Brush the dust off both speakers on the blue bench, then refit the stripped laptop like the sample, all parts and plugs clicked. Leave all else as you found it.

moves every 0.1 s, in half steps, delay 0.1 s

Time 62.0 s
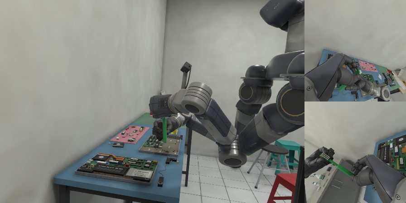C506 R515556448507514401401513495006t515539625i524562626m507558626r490540566l478539559e607583500 L512529441519529594598491482006t517465624i526444625m507443625r490457556l478458551e574562426

Rt500502499i500498499m500497499
Rt500507497i499494499m500493498r500500499l501500499
Rt501512495i499491498m499491497r500500497l501500497
Rt501513494i499492498m499492496
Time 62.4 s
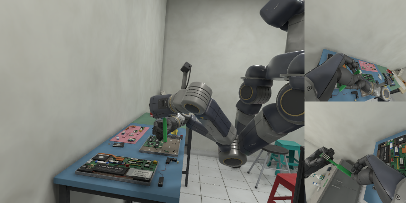C506 R515556448507514401401513495000t516545623i523559624m507555625r490540565l479539559e607583500 L512529441519529594598491482006t518465624i526444625m507443625r490457556l478458551e574562426

Rr500500497l501500497
Rt500501499i500499500m500498499r500500497l501501498
Rt499496503i500499502m500502502r500500504l500500503 Lt503467484i494520491m499512494
hold
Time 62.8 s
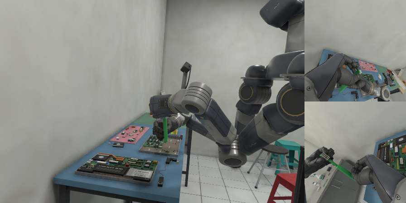C506 R515556448507514401401513495000t516546623i523557625m506554625r490540562l479540556e607583500 L512529441519529594598491482006t517465624i523443626m507443625r490457556l478458551e574562426

Ri500497501m500502501r500500504 Lt503467484i496519492
Rt500499500i500496499m500499499 Li503515494
Rt500503499m500497499
Rt500498499i500502499m500501499 Lt501467484i502517493
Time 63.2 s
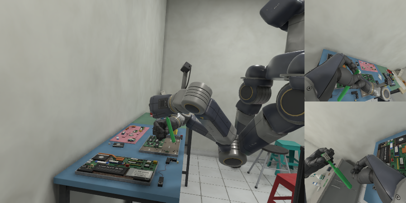C506 R515556448507514401401513495000t515543624i523554626m506555625r490540566l479539559e607583500 L512529441519529594598491482006t518464624i521442626m506444624r490457556l478458551e574562426

Rt500489500i501510500m500509500 Lt501468484i497520491
Rt500483500i501513500m500514500
Rt500484501i500512501
Ri499506500 Lt503469485i502517494
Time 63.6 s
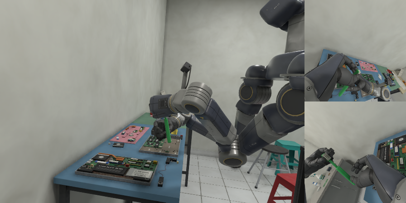C506 R515556448507514401401513495022t515529624i524566625m506566625r490540566l479539559e607583500 L512529441519529594598491482006t516464624i517442626m506443625r490457556l478458551e574562426

Rt500496500
hold
Lt502469485i498519492
hold
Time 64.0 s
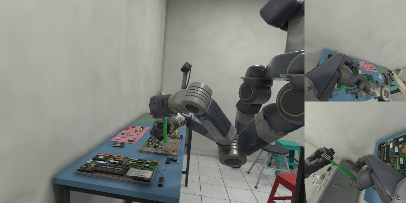C506 R515556448507514401401513495027t515525624i523568625m506568625r490540566l479539559e607583500 L512529441519529594598491482006t516464624i523443626m507442625r490457556l478458551e574562426

hold
Li496518492m498515493
hold
hold
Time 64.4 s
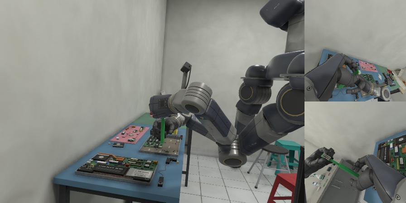C506 R515556448507514401401513495027t515525624i523568625m506568625r490540566l479539559e607583500 L512529441519529594598491482006t514463624i523443626m506441626r490457556l478458551e574562426

R503504510 Li498517492m500516491
R503510523
R503512528
R503512528 Lt505469485m497514493
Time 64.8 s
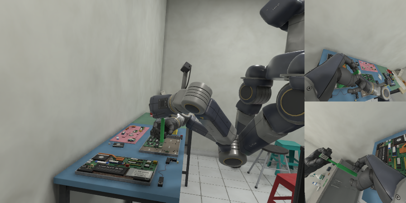C506 R515557452507514401401513495027t515525624i523568625m506568625r490540566l479539559e608583500 L512529441519529594598491482006t513464624i522444625m509441625r490457556l478458551e574562426

R501508520
R501504511
R502502504
Lt507469485i499516493m497515492
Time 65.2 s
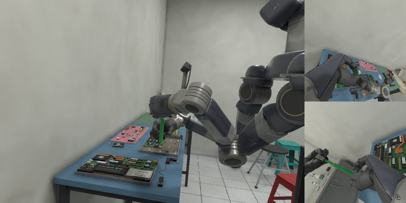C506 R515559456507514401401513495027t515525624i523568625m506568625r490540566l479539559e608583500 L512529442519529594598491482006t513464624i522444625m509441625r490457556l478458551e574562426

hold
hold
R495490487504500507500
R490482476508500512500
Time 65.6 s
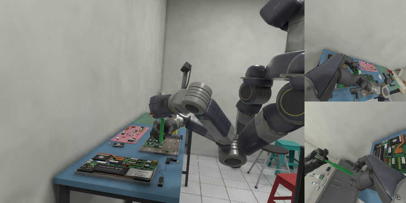C506 R515559456507514401401512495028t515525624i523568625m506568625r490540566l479539559e608583500 L512529441519529594598491482006t514464624i524444625m508441625r490457556l478458551e574562426

R490484471507500510500
R495492471504502507500
R500496478 Lt507469485i496516493m497516492
R501500484
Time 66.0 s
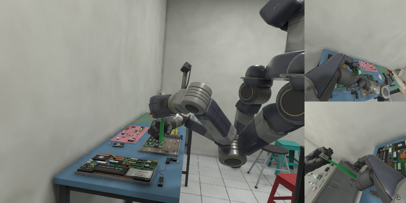C506 R513556450505518402400505496028t515525624i523568625m506568625r490540566l479539559e606583500 L512529441519529594598491482006t514464624i524444625m508441625r490457556l478458551e574562426

hold
R503500496
hold
hold
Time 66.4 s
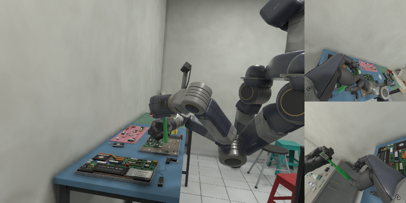C506 R513557449505518402400506496028t515525624i523568625m506568625r490540566l479539559e606583500 L512529441519529594598491482006t517464624i523444625m507442625r490457556l478458551e574562426

Rt500505500i500496500m500497500
Rm500496500
Rt500505500i500496500m500496500
Rt500504500i500495500m500496500
Rt500504500m500496500
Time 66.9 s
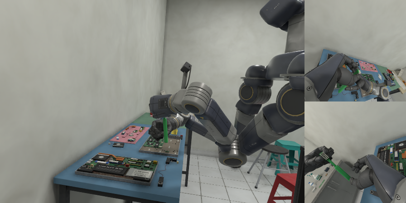C506 R513557449505518402400506496018t515530624i523564625m506564625r490540566l479539559e606583500 L512529441519529594598491482006t517464624i523444625m507442625r490457556l478458551e574562426

Rt500504500i500495500m500496500
Rt500504500i500495500m500496500
Rt500504500i500495500m500496500
Rt500504500i500495500m500496500 Lt503469485
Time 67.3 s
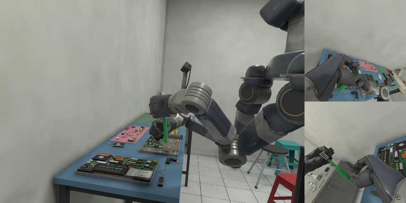C506 R513557449505518402400506496008t515535624i523557625m506559625r490540566l479539559e606583500 L512529441519529594598491482006t517464624i523444625m507442625r490457556l478458551e574562426

Rt500504500i500495500m500496500
Rt500504500i500495500m500496500
Rt500504500m500496500
Ri500499500
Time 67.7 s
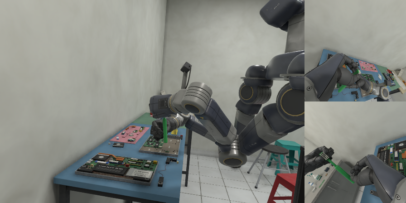C506 R513557449505518402400506496000t515540624i524552626m506554625r490540566l479539559e606583500 L512529441519529594598491482006t516464624i523444625m507442625r490457556l478458551e574562426

Rt500505498i499496499m500498499r500500499
Rt501511496i499494498m500495498r500500497l500500498
Rt501517493i498491496m500493496
Rt501508498i499495498m500497499r500500497l501500497
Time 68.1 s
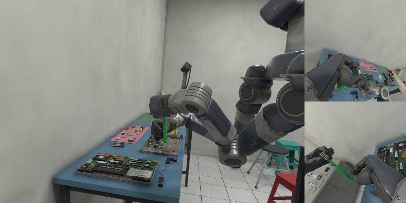C506 R513557449505518402400506496000t515542624i524551626m506552625r490540565l479539559e606583500 L512529441519529594598491482006t516464624i523444625m507442625r490457556l478458551e574562426

Rt500503499i499498499m500501500r500500498
Rt500497500i500503500m500504501r500500499l501500499
Rt500489501i500511501m500511501r500500502l500500502
Rt500483501i501515501m500515501l500500503
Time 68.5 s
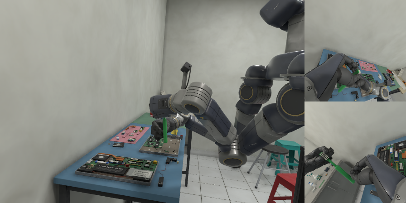C506 R513557449505518402400506496000t515542624i524552626m506553625r490540562l479539556e606583500 L512529441519529594598491482006t516464624i523444625m507442625r490457556l478458551e574562426

Ri500514499m500513500l500500502
Ri500509499r500500502l500500502
Rl500500501
hold
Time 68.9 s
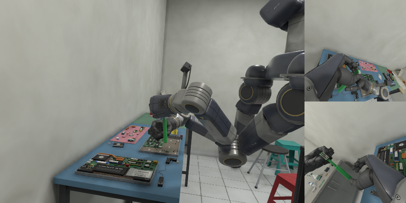C506 R513557449505518402400506496027t515526625i524568625m506568625r490540566l479539560e606583500 L512529441519529594598491482006t516464624i523444625m507442625r490457556l478458551e574562426

hold
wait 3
R501504511
R503508523e502496513 Lt503470485m499515492
R503510528e503494514
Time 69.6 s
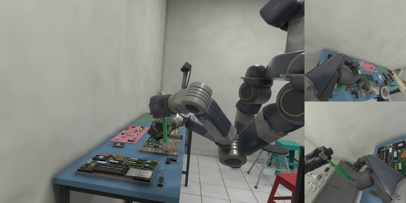C506 R513558451505518402400506496028t515526625i524568625m506568625r490540566l479539560e607583501 L512529441519529594598491482006t516464624i523444625m507442625r490457556l478458551e574562426

R501510529e502496508
R501508520e500498504
R503504510e497498504
R502502504e497498504 Li497515494
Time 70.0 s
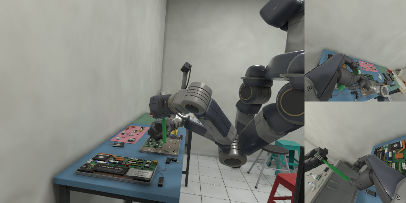C506 R513560456505518402400506496028t515526625i524568625m506568625r490540566l479539560e607582502 L512529442519529594598491482006t516464624i523444625m509442625r490457556l478458551e574562426

Re496498502
hold
hold
R508496485493508499500
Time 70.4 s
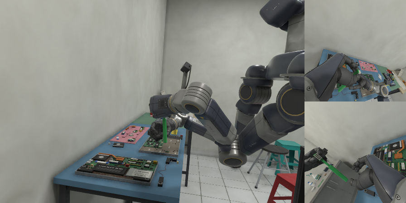C506 R513560457505518402400506496028t515526625i524568625m506568625r490540566l479539560e607582502 L512529441519529594598491482006t516464624i522444626m509442625r490457556l478458551e574562426

R512492471486518498500
R515488463481522498500
R514488461481520498500
R510492466486514498500
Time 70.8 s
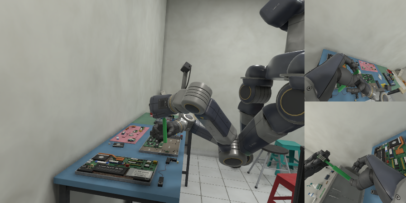C506 R514558451493507401401507508028t515526625i524569625m506568625r490540566l479539560e613586489 L512529441519529594598491482006t516464624i522444626m509442625r490457556l478458551e574562426

R503496471493508499500
R499500480
R501500488 Lt503470486m496516492
R502500495
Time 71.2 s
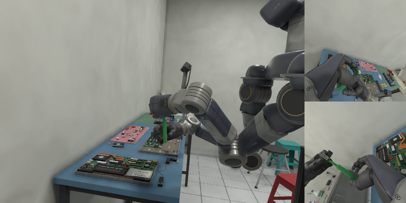C506 R515557446487502401401509513028t515526625i524569625m506568625r490540566l479539560e617587478 L512529441519529594598491482006t516464624i522444626m509442625r490457556l478458551e574562426

R503498496
hold
hold
Rt500507499i500495500m500495500
hold
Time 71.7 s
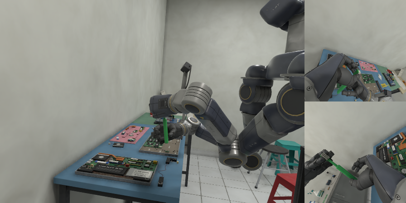C506 R515557445487502401401509513028t515526625i524569625m506568625r490540566l479539560e617587478 L512529441519529594598491482006t515464624i522443626m505443625r490457556l478458551e574562426

Ri500495500m500495500
Rt500504500i500495500m500495500
Ri500495500m500495500
Rt500503500i499495500m500495500
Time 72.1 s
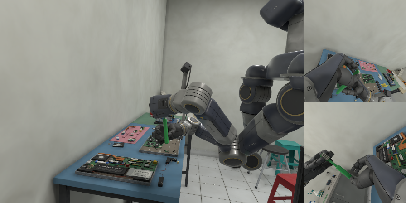C506 R515557445487502401401509513015t515532624i524563625m506562625r490540566l479539560e617587478 L512529441519529594598491482006t515464624i522443626m505443625r490457556l478458551e574562426

Rt500504500i499495500m500495500 Lt502470486m500515492
Rt500504500i500495500m500495500
Rt500504500i500495500m500495500
Rt500504500i500495500m500495500
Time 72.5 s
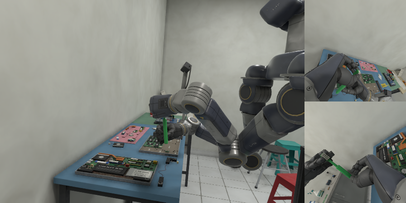C506 R515557445487502401401509513004t515536624i524555626m506555625r490540566l479539560e617587478 L512529441519529594598491482006t514464624i522443626m504443625r490457556l478458551e574562426

Rt500505500i500496500m500496500
Rt500505500i500497500
Rt500502499i500498499
Rt501507497i499495498m500496498r500501499l500500499
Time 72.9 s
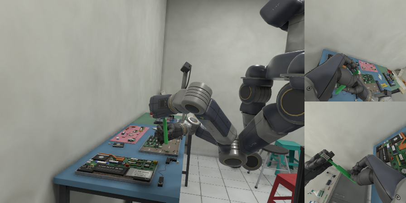C506 R515557445487502401401509513000t515540625i524551626m506551626r490540566l479539560e617587478 L512529441519529594598491482006t514464624i522443626m503443625r490457556l478458551e574562426

Rr500500497l501500497
Rt500504499i499498500m500498499
Rt500506498i499497499m499497498r500500497 Lt502471487
Rt500504499i499499499m499499499l500500499
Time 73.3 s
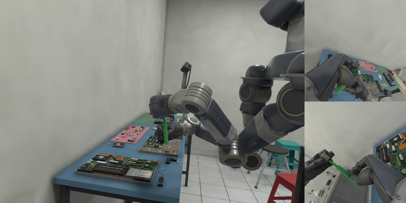C506 R515557445487502401401509513000t515541624i524550625m507550625r490540563l479539557e617587478 L512529441519529594598491482006t514464624i522443626m503443625r490457556l478458551e574562426

Rt500496500i501507500m500507500r500500501l500500501
Rt500487501i501515501m500515501l500500502
Rt500484501i501516501m500517501r499501503
Ri500512500r500500502l500500502
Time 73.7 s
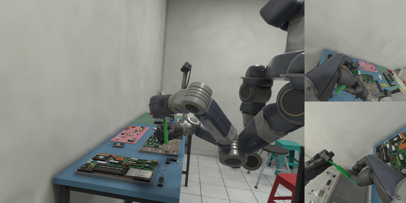C506 R515557445487502401401509513004t515537624i524556625m506556625r491540563l479539558e617587478 L512529441519529594598491482006t514464624i522444626m503443625r490457556l478458551e574562426

Rr500500502
hold
hold
hold
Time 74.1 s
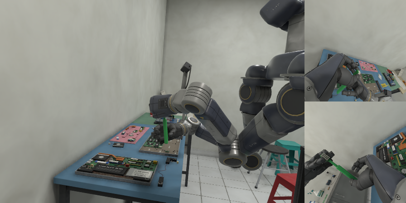C506 R515557445487502401401509513028t515525625i524568625m506568626r490540566l479539559e617587478 L512529441519529594598491482006t514464624i522444626m503443625r490457556l478458551e574562426

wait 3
R505506509
R506514521
R506516526 Lt501470487
R508514525
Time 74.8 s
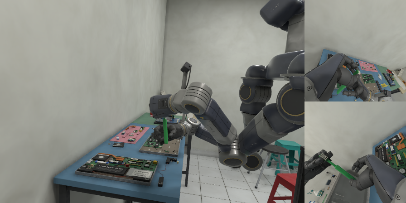C506 R515559448487502401401509513028t515525625i524568625m506568626r490540566l479539559e618587477 L512529441519529594598491482006t514464624i522444626m503443625r490457556l478458551e574562426

R506512517
R505506509
R502502504
R503500501
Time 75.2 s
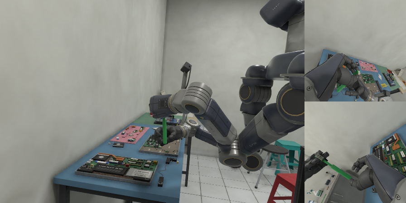C506 R516561452487502401401509513028t515525625i524568625m506568626r490540566l479539559e618587476 L512529441519529594598491482006t513464624i522444625m503443625r490457556l478458551e574562426

hold
hold
R501492488496502500500
R500486478494504501500
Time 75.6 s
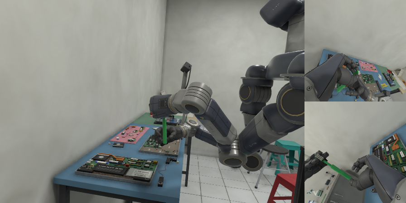C506 R516561451487501401401509513028t515525625i524568625m506568626r490540566l479539559e618587475 L512529441519529594598491482006t513464624i522444625m503443625r490457556l478458551e574562426

R499484471496506500500
R500484469495504498500
R499490471
R500494478498502501500
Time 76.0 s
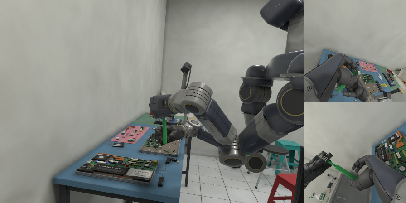C506 R515558445484498401402510516028t515525625i524568625m506568626r490540566l479539559e620587472 L512529441519529594598491482006t513464624i522444625m503443625r490457556l478458551e574562426

R499498485
R499498489
R501500493
hold
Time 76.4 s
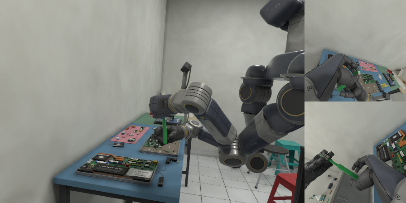C506 R515558443483497401402510516028t515525625i524568625m506568626r490540566l479539559e620587471 L512529441519529594598491482006t513464624i522444625m503443625r490457556l478458551e574562426

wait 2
Rt500507500i499495500m500494500
hold
Rt500507500i500494500m500494500
Rt500506500i500494500m500494500 Li498516493m502514493
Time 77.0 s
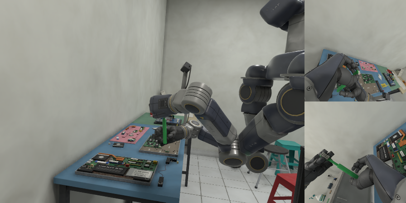C506 R515558443483497401402510516019t515530625i524565626m506564626r490540566l479539559e620587471 L512529441519529594598491482006t513464624i522444625m503443625r490457556l478458551e574562426

Rt500505500i500495500m500494500
Ri500494500m500496500
Rt500506498i500498499m500497498
Rt501513496i499495498m500495497r500500498l500500498
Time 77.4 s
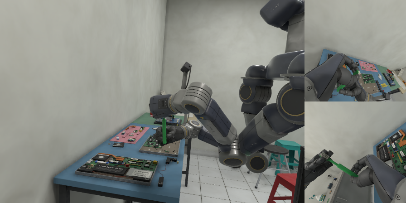C506 R515558443483497401402510516012t515533625i524560626m506560627r490540566l479539559e620587471 L512529441519529594598491482006t513464624i522444625m507443625r490457556l478458551e574562426

Rt502519493i498493497m500492496r500500497
Ri498491497m500491496l501500497
Rt502518494i498490497m499490496r500500497
Rr500500497l501501497 Lt503470486
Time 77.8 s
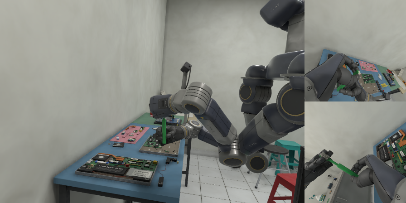C506 R515558443483497401402510516009t515535624i524560626m507560626r490540563l479539557e620587471 L512529441519529594598491483006t513464624i522444625m507443625r490457556l478458551e574562426

Rr500500497
hold
Ri499491497r500500497l500500498
Lt501484495i500508497m499508497
Lt499500500i500501500m500501500
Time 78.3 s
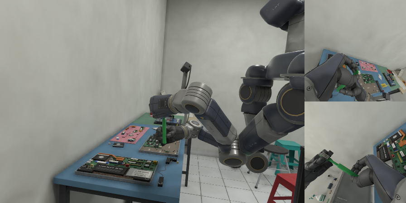C506 R515558443483497401402510516009t515535625i524559626m506559626r491540559l479540554e620587471 L512529441519529594598491483006t513464624i522444625m507443625r490457556l478458551e574562426

Rr499501498l500501498 Lt500501500i500499500m500499500
Lt500502500i499497500m500497500
Lt500502499i499496499m500496499
Rr500502499l500501499 Lt500507500i500491500m500492500r500501502l500501501
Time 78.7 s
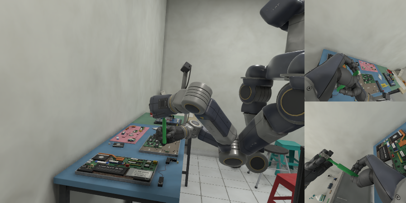C506 R515558443483497401402510516009t515535625i524559626m506559626r490541557l479541551e620587471 L512529441519529594598491483011t513467625i522442626m507440625r490457556l478458551e574562426

Lt501507500i501491500r500503504l501503503
Lt501505500i502494500r500501505l500501504
Lr500501503l500501503
Lt501500500r500500502l501501505
